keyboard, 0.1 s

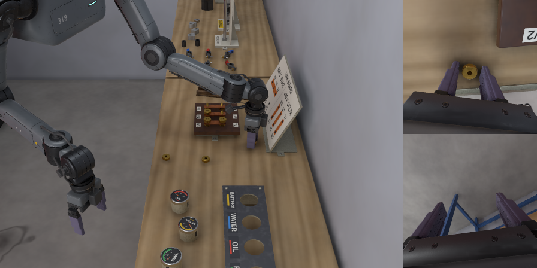R -329 942 888, 0 100 0, 43 0 90, 94. L 173 958 1270, 0 100 0, 29 0 96, 40. Base. Camera 1775, -1 59 81, 100 1 0

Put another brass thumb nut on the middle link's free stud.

L> f1 x40
